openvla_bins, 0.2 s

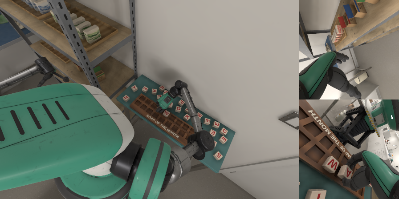R 75 58 932, -30 31 90, -61 67 -43, 31, tips 15 22 124, 24 68 125, 7 68 125, -10 42 56, -22 42 51. L -619 -120 808, -72 52 46, 3 68 -73, 96, tips 15 12 123, 21 -106 124, 4 -106 125, -13 -107 122, -28 -104 102. Base. Camera 879, 5 -52 -85

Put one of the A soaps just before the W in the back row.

128 129 130 128 128 128 43 128 128 128 128 128 128 128 128 128 128 128 128 128 128 128 128 128 128 128 128 128 255 128 128 128 128 128 128 128 128 128 128 128 128 128 128 128 128 128 128
